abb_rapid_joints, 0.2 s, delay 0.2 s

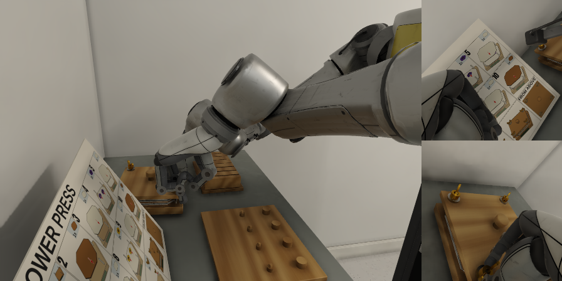R joints 47 20 -54 94 15 -113 104, 662 -105 86, -1 1 -100, 67 -74 -1, 4, tips 16 35 135, 18 63 135, 7 49 67, -12 47 60. L joints 76 60 -88 124 40 -64 86, 626 141 193, 0 0 -100, -99 17 0, 0, tips 23 -48 87, 19 -51 134, 6 -47 81, -11 -44 72. Torso joints 739. Base. Camera 599 571 454, -5 -94 -33, -100 5 2
T_ROB_R: MoveAbsJ [47.1,20.1,-54.4,93.8,14.7,-113.2,104.3], vmax, fine, tool0;
T_ROB_R: g_MoveTo 4.4;
T_ROB_R: Set_thumb [16.0,35.2,134.7];
T_ROB_R: Set_index [18.4,63.0,134.9];
T_ROB_R: Set_middle [7.3,48.7,67.3];
T_ROB_R: Set_ring [-11.6,47.1,60.0];
T_ROB_L: MoveAbsJ [76.1,60.2,-88.3,124.4,40.4,-64.4,86.2], vmax, fine, tool0;
T_ROB_L: g_MoveTo 0.0;
T_ROB_L: Set_thumb [22.5,-47.8,86.8];
T_ROB_L: Set_index [18.8,-51.0,134.3];
T_ROB_L: Set_middle [6.2,-47.0,80.7];
T_ROB_L: Set_ring [-11.2,-43.7,71.7];
Set_torso [739.4];
Set_base [0.0,0.0,0.0];

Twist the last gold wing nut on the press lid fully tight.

T_ROB_R: MoveAbsJ [46.4,23.3,-55.9,97.7,14.5,-108.4,98.9], vmax, fine, tool0;
T_ROB_R: g_MoveTo 12.2;
T_ROB_R: Set_thumb [14.9,30.1,133.7];
T_ROB_R: Set_index [15.6,71.7,135.0];
T_ROB_R: Set_middle [7.1,46.7,79.5];
T_ROB_R: Set_ring [-10.7,44.6,68.9];
T_ROB_L: Set_thumb [22.8,-47.3,86.4];
T_ROB_L: Set_index [18.5,-52.0,134.9];
T_ROB_L: Set_middle [6.2,-47.0,80.6];
T_ROB_L: Set_ring [-11.3,-43.5,72.3];
Set_base [-0.1,0.0,0.0];
